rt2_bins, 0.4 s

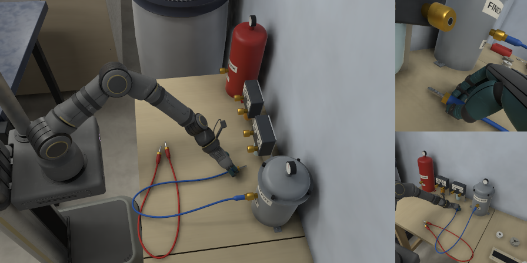R 623 -111 15, 48 -12 -87, 11 -97 19, 12, tips 14 25 104, 18 50 106, 4 50 106. Base. Camera 325 -666 1130, 16 55 -82, 97 -23 3

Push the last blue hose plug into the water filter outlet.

0 128 128 128 128 128 128 255 129 139 124 127 124 126 128 127 127 128 128 128
